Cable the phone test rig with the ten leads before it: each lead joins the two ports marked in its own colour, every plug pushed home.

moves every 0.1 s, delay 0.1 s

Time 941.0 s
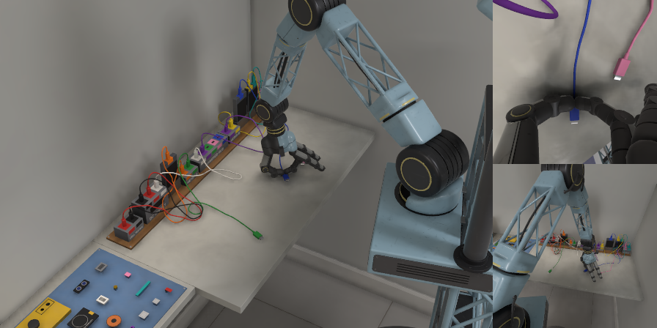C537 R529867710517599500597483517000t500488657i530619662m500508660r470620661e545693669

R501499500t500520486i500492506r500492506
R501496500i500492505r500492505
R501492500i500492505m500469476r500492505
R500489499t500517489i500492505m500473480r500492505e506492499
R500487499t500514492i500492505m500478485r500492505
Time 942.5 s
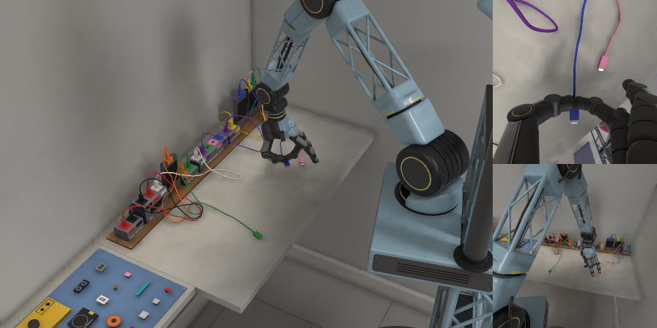C537 R529852710517598500597483517000t500489659i530594677m500508661r470594677e551682663

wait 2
R496489501501500501500
R491477504504498504500
R481469509511493513500
R472468513517488521500
R470472514520487523500t500512492i500501499m500481487
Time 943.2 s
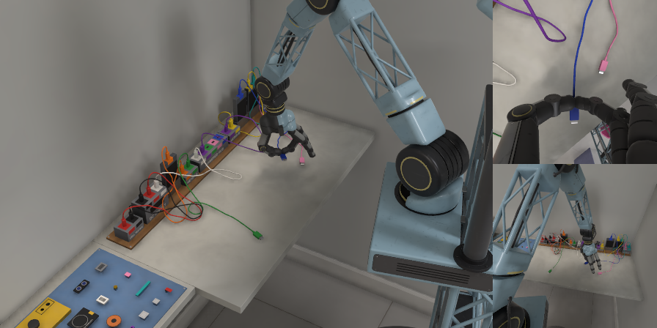C537 R523843713505599510597493522000t500489659i530594677m500508661r470594677e557673657

R472480512521488521500t500514491m500477484r500501499
R473487511521489520500t500516489m500475481
R473489511520489519500t500518487m500472478
R476491512520490519500t500521485m500468474
R475494512521491518500t500521484m500467472e489515512
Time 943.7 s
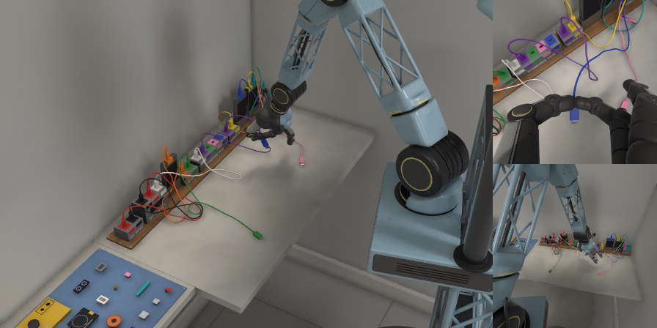C537 R507834720465585541588515544000t500489658i530594676m500508661r470595676e557670651

R475496512522491517500m500466472e493522524
R476497514522492517500t500521484e496529535
R475498514522493517500e497537544
R474500514523493517500e496545549
R473502515523494517500e488553544
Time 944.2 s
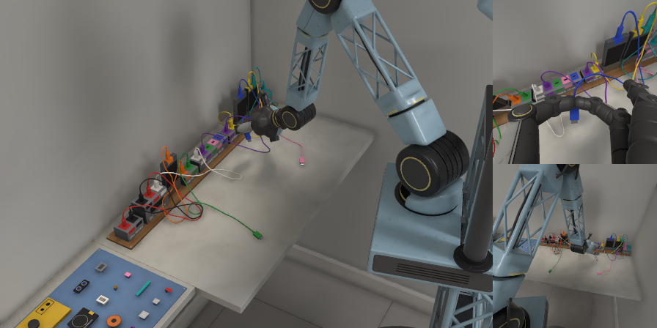C537 R493831727437551559575519563000t500489659i530595676m500508661r470595676e554684668

R472505515523495517500
R471507515523495516500
R470510516521496515500
R469515518519497514500
R468519518517498512500
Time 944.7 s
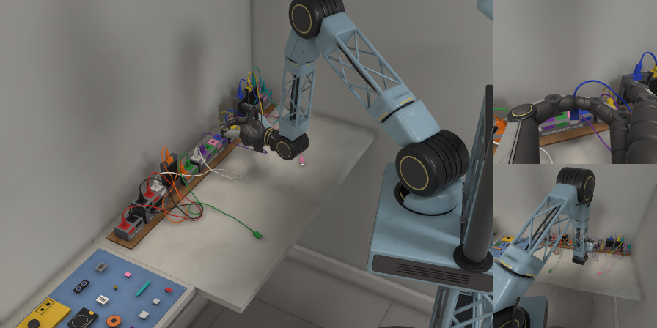C537 R477833735424508564565510576000t500489659i530595676m500508661r470595676e542715683

R474519514512499508500e487554515
R482516510506500505500e496534511
R492509505502500502500e499518506
R497505502m500467472r500499501e500506502
R499501500t500518487i500497502m500471477r500496502
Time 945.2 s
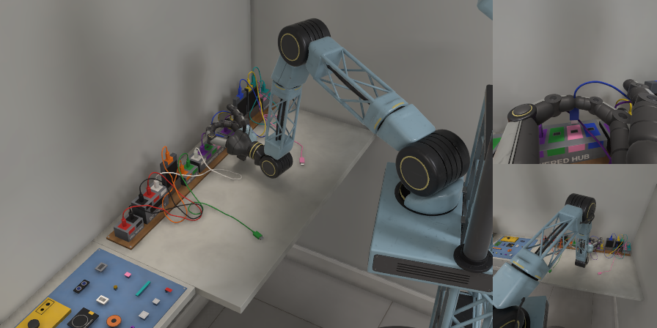C537 R467840741423491563563506578000t500489659i530595676m500508661r470595676e539731687

Rt500515489i500492503m500475482r500492503
Rt500512492i500493503m500480487
Rt500513491i500499500m500479485r500497501
Rt500515489i500503499m500475482r500501500
Rt500517488i500505498m500472479
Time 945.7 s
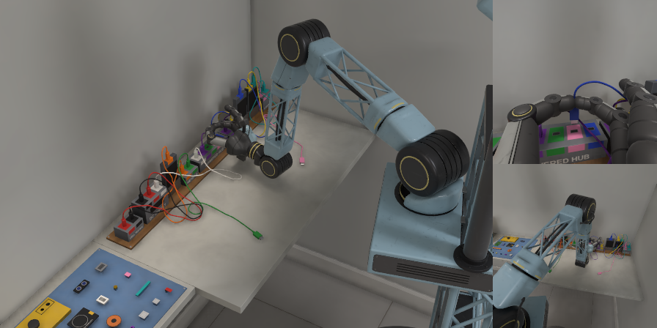C537 R467840741423491563563506578000t500489659i530590678m500508661r470593677e539731687

Rt500519486m500470476r500501500
Rt500521484i500503499m500467473r500501500
Rt500522483m500466471
R500501498502500498500t500521484m500467472
R499503497505500495500t500518487i500497501m500471477r500497501
R499504495506500494500t500515489i500494502m500475482r500495502
R499505495507500493500t500512492i500494502m500480487r500495502
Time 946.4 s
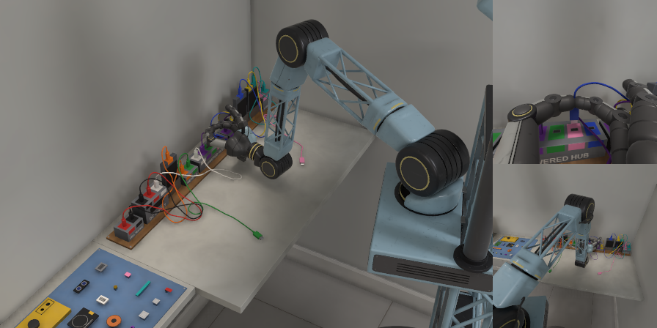C537 R467841739422492562563498578000t500489659i530591677m500508661r470593677e537731685

R499505495507500493500t500513491i500499501m500479485r500497501
R499504495506500493500t500515489i500503499m500475482r500499500
R498504497504500496500t500517488i500504498m500472479r500501500
R498504500502500498500t500518487
R498505502t500515490i500499500m500476483r500498501
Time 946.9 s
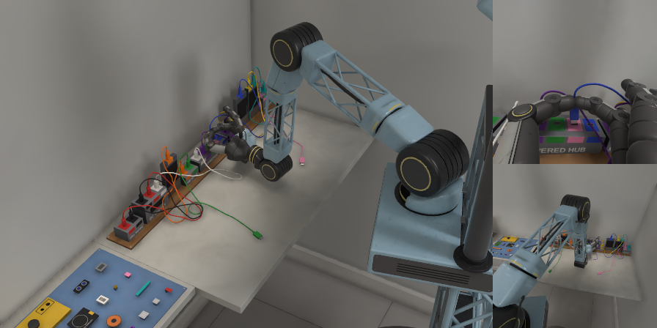C537 R466843738421494562562485577000t500489659i530592677m500508662r470595677e533732683

R498503502t500513491i500499500m500479485
R497503502t500515489i500501500m500475482r500498500
R497503502t500517488m500472479r500499500
R498503501t500519486i500502499m500470476
R500503500t500521484m500467473r500499501
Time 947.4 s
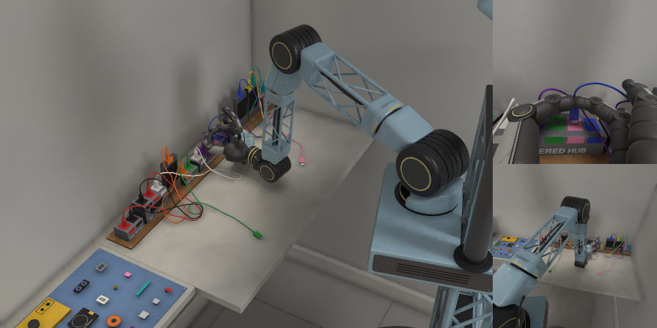C537 R465845739422494562562484577000t500489659i530593677m500508661r470596676e533734683

Rt500522483i500501500m500466471
hold
hold
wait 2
R505503502t500521484m500467473r500497501
R508503503499501501500t500518487i500497501m500471478r500496501
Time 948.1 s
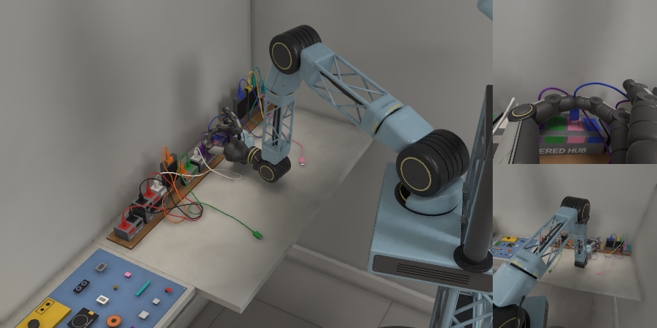C537 R466845739422494562562484577000t500489659i530594677m500508662r470596676e533734683

R507503502499506501500t500515490i500495502m500476483r500495502
R503503500499511500500t500512492i500494502m500481487r500494502
R501503498500514499500t500509494m500486491
R501503499500514500500t500507496i500499500m500489494r500499500
R501503499500509500500t500506496i500503499m500491494r500503499
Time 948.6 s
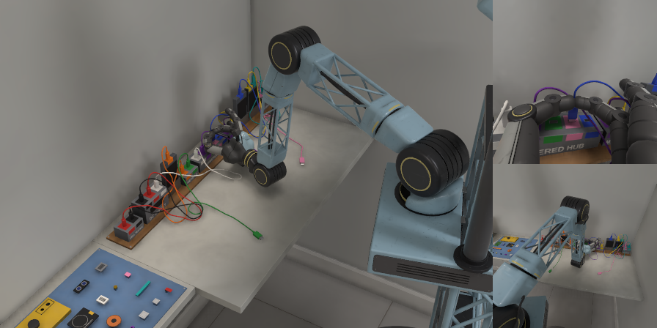C537 R467845739433493574574485565000t500489659i530588679m500507662r470589678e532734682

Rt500505496i500506498m500492495r500505498
Rt500505497i500508497m500493496r500508497
Rt500504497i500510496m500494496r500510496
Ri500510495r500511495
Ri500510495r500510495
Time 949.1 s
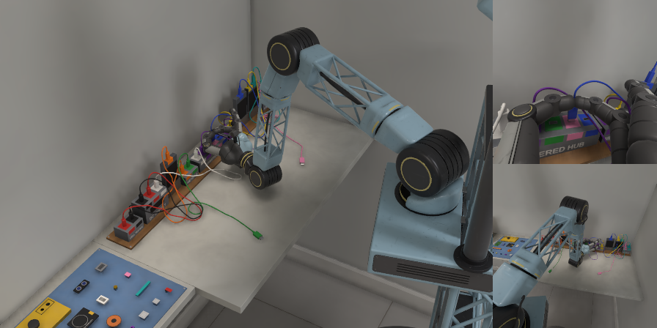C537 R467845739435493576576485563000t500488660i530599675m500507662r470599674e531735682

Ri500509495m500495497r500508495
Ri500507495r500507496
Ri500506496r500506496
Rr500505497
Rt500505497i500504497m500492496r500504497
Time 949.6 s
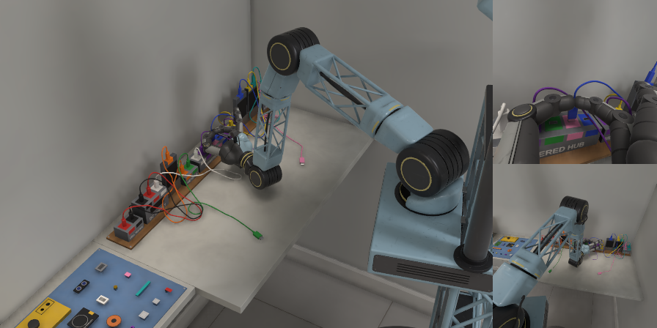C537 R467845739436493576576485563000t500488659i530612667m500508662r470611667e531735682

Ri500504497r500504497
Ri500504497
R501501500t500506496m500491495r500503498
R501499500m500491494r500501499
R501496500t500507496m500490494
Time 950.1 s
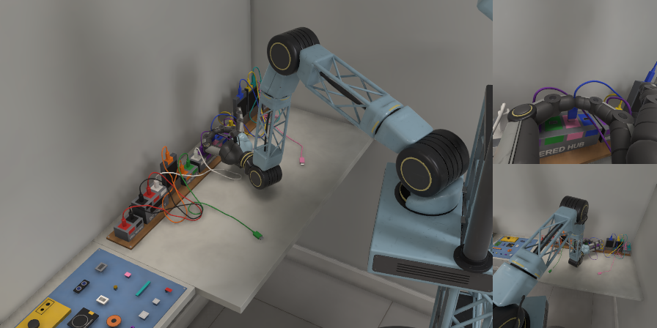C537 R467845739435493576576485563000t500488660i530616664m500507662r470616664e532734682

R501492500500501500500t500507495i500499501m500489493r500499501
R500490500t500508495i500497502m500488493r500498502
R500490500i500494504r500495504
R500493500i500494504m500487492
Rt500509494i500493504m500486491
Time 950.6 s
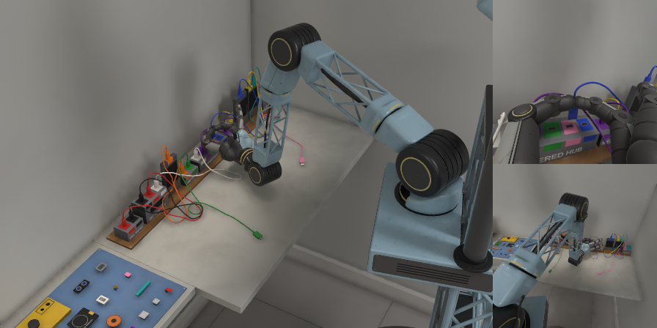C537 R468841740436493577577485562000t500489659i530611667m500507662r470612667e532730681

Ri500494504m500485491r500497502
Rt500510493i500494504m500485490r500496502
hold
Rt500511493i500495503m500483489r500495503
Ri500496502r500493504
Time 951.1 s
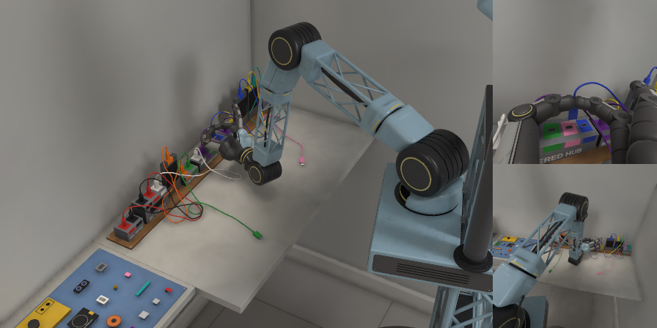C537 R468841740436493577577485562000t500489659i530603672m500507662r470607670e532730681

Rt500512492i500496502m500482488r500493504
Ri500496502m500481487r500494503
Ri500496502r500495502
Ri500496502r500495502
R503499505498498501500
R506499510496496501500
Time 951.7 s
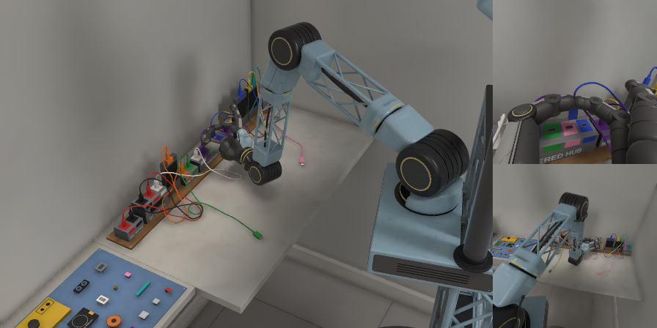C537 R468841740436494577576485563000t500489659i530597676m500507662r470597675e533730682

R508499514496495502500t500513491i500498500m500480486r500498501
R508499514496494502500t500512492m500481487
R507499514496494502500
R508498513496495502500t500513491m500480486
R505499507497497501500
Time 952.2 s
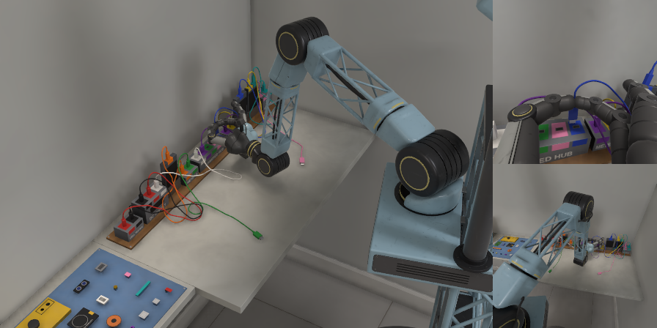C537 R471840746429497571571493570000t500489659i530594676m500507662r470595676e540728687

Rt500512492m500481487
R500500500
hold
hold
hold
hold
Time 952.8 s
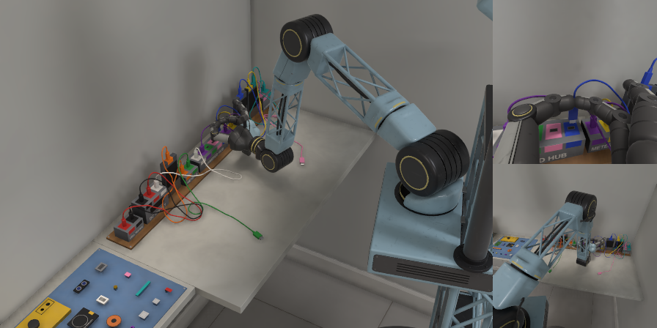C537 R472840748428498569570495572000t500489659i530594676m500507662r470595676e541727687

R500503496502498498500
R500507494504497495500
R500507496504497496500
R498505500
R498504502
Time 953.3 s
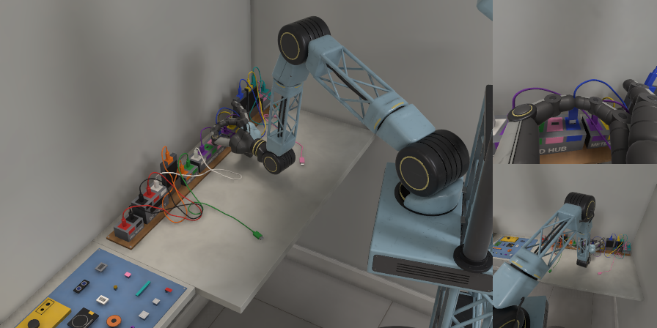C537 R472843746426498567567488574000t500489659i530594676m500507662r470595676e539729686

R498504502
R498503502
R498503503
hold
R500502500t500513491m500480486
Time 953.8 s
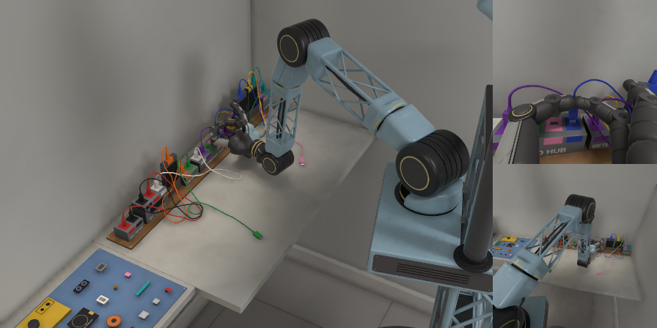C537 R471844747426498567567488574000t500489659i530594676m500507662r470595676e539731687

Rt500515489m500477483
R500502499t500517488m500474480
Rt500519486m500471477
Rt500521484m500468474
Rt500522483m500466471
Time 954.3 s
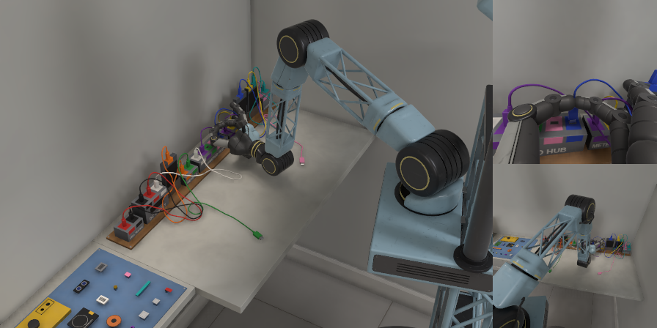C537 R471845747426498567567488574000t500489659i530594676m500507662r470595676e538731687

hold
Rt500521484m500468473
Rt500519486i500502500m500470477r500501500
Rt500517488i500504499m500473480r500503499
Rt500515490i500505498m500476483r500505498
Rt500513491i500506497m500479486r500506497
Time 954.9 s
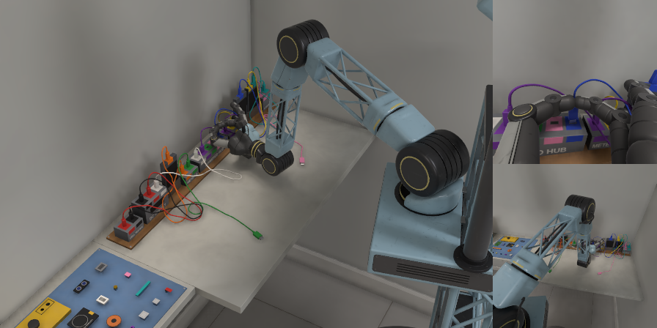C537 R471845747426498567567488574000t500489659i530597675m500507662r470597675e538731687

Rt500511493i500507496m500483489r500507496
R501499500t500508494i500508495m500486491r500508495
R501496500t500506496i500508495m500490494r500508495
R501494500t500505497i500509495m500492496r500509494e498494496
R500493500i500508495r500508495e498493496
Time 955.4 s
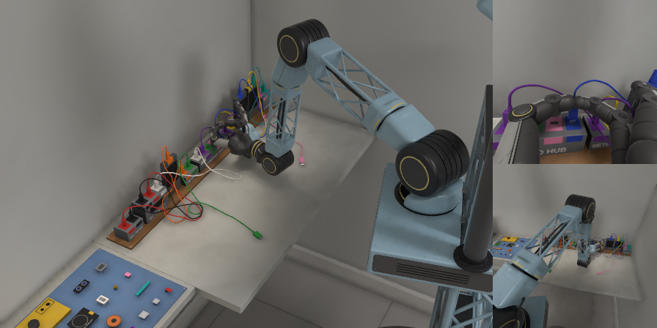C537 R471844747426498567567488574000t500489659i530608669m500507662r470608669e538730686

R499493499m500492495
R500492500
R501493500t500506496i500499500r500499500
R500494500i500498501m500491494r500498501
R500497500t500507496i500497502m500490494r500497502
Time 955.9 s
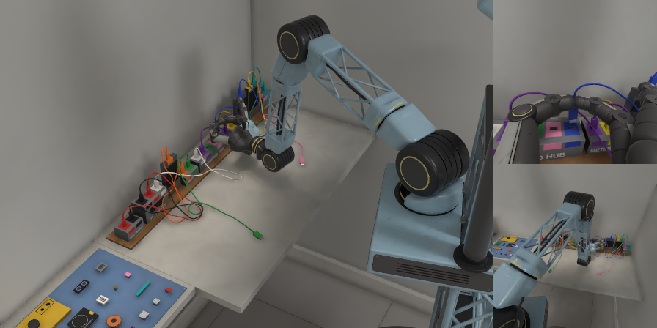C537 R471840747426498567567488574000t500489659i530613666m500507662r470613666e539727685

Rt500507495i500497502m500489493r500497502
Ri500496503m500488493r500496503
hold
Rt500509495i500496503m500487492r500496503
hold
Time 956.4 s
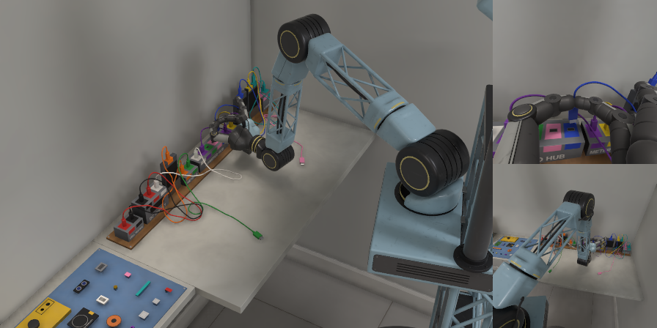C537 R471840747426498567567488574000t500489659i530609669m500507662r470609669e539726685

Rt500509494i500496502m500485491r500496502
Rt500510493i500496502m500485490r500496502
Ri500495502m500484489r500496502
Rt500511493i500496502m500483489r500496502
R500501500500501500500i500496502m500482488r500496502
R501503499498502501500t500512492i500496502r500495502
R502506499497502503500
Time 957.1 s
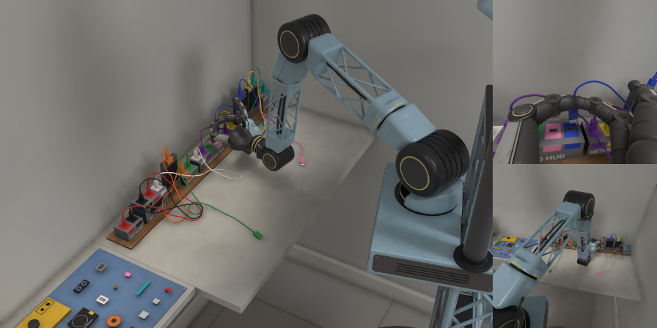C537 R471840747426498567567489573000t500489659i530600673m500507662r470601673e539727685

R504507499497502504500i500496502m500481487r500496502
R503507499497502503500t500511493m500483489
R500505500t500508495i500501500m500487492r500501500
R499504502t500506496i500505498m500491494r500505498
R498504503t500505496i500510495m500492495r500510495
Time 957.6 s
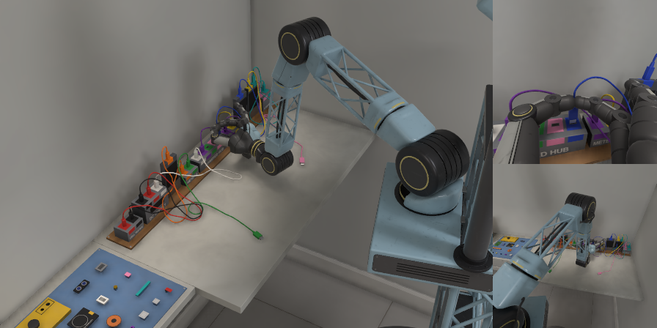C537 R472843747428498570570495572000t500489659i530598675m500507662r470598675e539730687

R498504503t500506496i500509495m500491494r500510495
R498503502
R499503502t500507496i500504498m500489494r500504498
R499503501t500507495i500502499m500489493r500501499
Rt500508495m500488493
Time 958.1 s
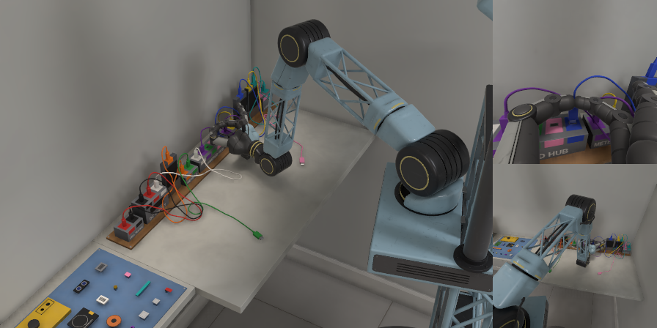C537 R471845748428498570570495572000t500489659i530608670m500507662r470609669e539731687

R501502499m500487492r500501499
Rt500509494i500501499m500486491r500501499
Rr500501499
Rt500510494i500502499m500485491r500501499
Rt500510493m500484490
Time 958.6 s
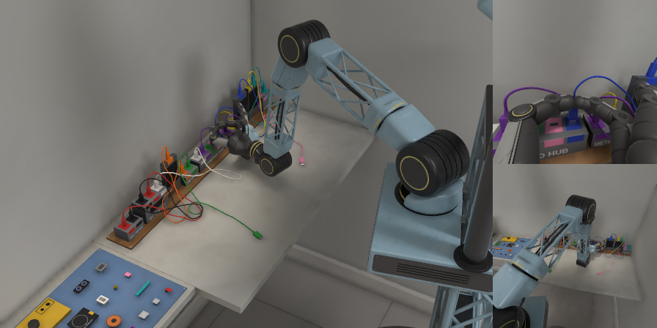C537 R471845748428498570570495572000t500489659i530611668m500507662r470610668e539732687

Rm500483489
Rt500511493
Rt500511492m500482488
hold
Rt500512492m500481487r500499501
R501503499
R502503499t500513491i500499500m500479486r500498501
R503503498
R504503497t500514490i500498501m500478484r500498501
